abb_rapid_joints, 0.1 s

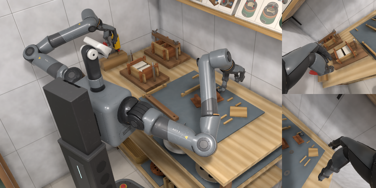R joints 7 75 32 123 73 -102 34, 464 -439 283, 1 -1 -100, 98 -18 1, 96, tips 17 -12 122, 29 105 124, 6 106 125, -13 40 67. L joints 117 118 -87 133 102 -73 34, 463 321 311, -1 0 -100, -99 12 1, 19, tips 16 -29 124, 25 -65 124, 6 -65 125, -13 -40 67. Torso joints 542. Base. Camera -652 -950 1163, 57 56 -60, 63 -77 -12
T_ROB_R: MoveAbsJ [7.3,75.0,32.2,123.4,72.8,-101.5,33.6], vmax, fine, tool0;
T_ROB_R: g_MoveTo 96.0;
T_ROB_R: Set_thumb [16.8,-12.5,122.0];
T_ROB_R: Set_index [29.0,105.4,123.7];
T_ROB_R: Set_middle [5.6,106.5,124.6];
T_ROB_R: Set_ring [-13.1,40.1,67.0];
T_ROB_L: MoveAbsJ [117.1,118.5,-87.4,132.9,101.8,-73.3,33.9], vmax, fine, tool0;
T_ROB_L: g_MoveTo 18.9;
T_ROB_L: Set_thumb [16.4,-29.1,123.7];
T_ROB_L: Set_index [25.1,-64.6,124.5];
T_ROB_L: Set_middle [5.6,-64.5,124.9];
T_ROB_L: Set_ring [-13.1,-40.3,66.6];
Set_torso [541.5];
Set_base [0.0,0.0,0.0];

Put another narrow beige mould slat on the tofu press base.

T_ROB_R: MoveAbsJ [6.5,77.0,29.5,124.2,75.7,-96.4,32.2], vmax, fine, tool0;
T_ROB_R: g_MoveTo 81.9;
T_ROB_R: Set_thumb [16.9,-0.5,124.0];
T_ROB_R: Set_index [28.0,94.4,124.7];
T_ROB_R: Set_middle [5.6,94.5,124.6];
T_ROB_R: Set_ring [-12.9,40.1,66.9];
T_ROB_L: MoveAbsJ [117.1,118.2,-87.3,132.5,101.9,-73.5,33.8], vmax, fine, tool0;
T_ROB_L: g_MoveTo 19.4;
T_ROB_L: Set_thumb [16.5,-29.2,123.7];
T_ROB_L: Set_index [24.8,-65.0,124.4];
T_ROB_L: Set_middle [5.6,-65.3,124.2];
T_ROB_L: Set_ring [-13.1,-40.3,66.7];
Set_torso [539.6];
